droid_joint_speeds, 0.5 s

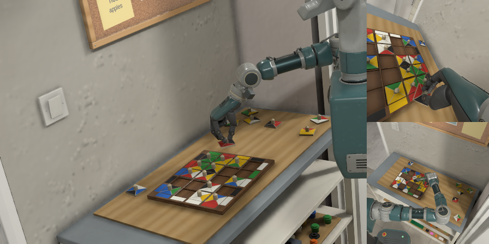R joints 62 90 -69 111 85 -47 3, 478 -365 918, 0 0 -100, 95 32 0, 5, tips 15 35 124, 24 54 125, 6 56 125, -10 42 58, -22 41 52. Torso joints 651. Base. Camera 43 1323 1691, 30 -88 -37, -95 -26 -16

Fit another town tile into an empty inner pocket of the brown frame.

[0.35, -0.79, -0.28, 0.26, -1.13, -0.97, 2.04, 1.00, 0.000, 0.000, 0.000, 0.000, 0.000, 0.000, 0.000, 0.000, 0.000, 0.000, 0.000, 0.000, 0.000, 0.000, 0.000, 0.001, 0.000, 0.000, 0.000]
